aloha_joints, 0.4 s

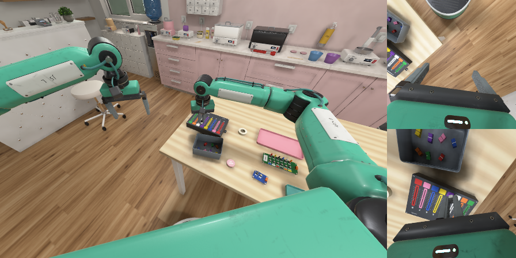R joints 81 36 -84 95 82 -91 64, 618 -166 887, 0 0 -100, 11 99 0, 10. L joints 99 36 -85 103 -81 98 -112, 562 137 1043, 0 0 -100, 0 100 0, 110. Torso joints 584. Camera 134 -17 1374, 66 -14 -74, -21 -98 0
[1.730, 0.627, -1.491, 1.797, -1.408, 1.710, -1.955, 1.00, 1.411, 0.628, -1.466, 1.654, 1.435, -1.591, 1.125, 0.09, 0.584]

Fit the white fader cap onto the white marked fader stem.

[1.730, 0.627, -1.491, 1.797, -1.407, 1.710, -1.955, 1.00, 1.406, 0.602, -1.442, 1.547, 1.427, -1.602, 1.336, 0.00, 0.584]
